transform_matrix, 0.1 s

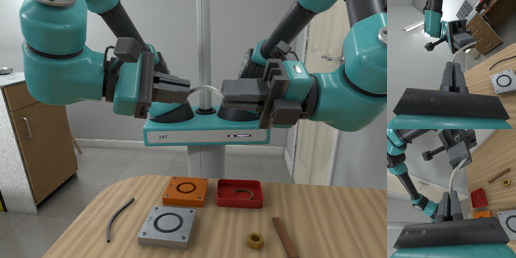R 643 -42 1067, -25 94 -25, 72 1 -70, 4. L 685 38 1071, 6 -100 8, -44 -10 -89, 4. Camera 1085 0 1165, -94 -5 -35, -4 100 -4
right matrix: 0.652 0.715 -0.253 0.643 0.353 0.008 0.935 -0.042 0.671 -0.699 -0.247 1.067; gripper: 0.004
left matrix: -0.897 -0.438 0.055 0.685 -0.015 -0.095 -0.995 0.038 0.441 -0.894 0.079 1.071; gripper: 0.004

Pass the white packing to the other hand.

right matrix: 0.640 0.741 -0.202 0.643 0.310 -0.009 0.951 -0.043 0.703 -0.671 -0.235 1.068; gripper: 0.000
left matrix: -0.890 -0.446 0.091 0.681 -0.010 -0.181 -0.983 0.031 0.455 -0.876 0.156 1.083; gripper: 0.000
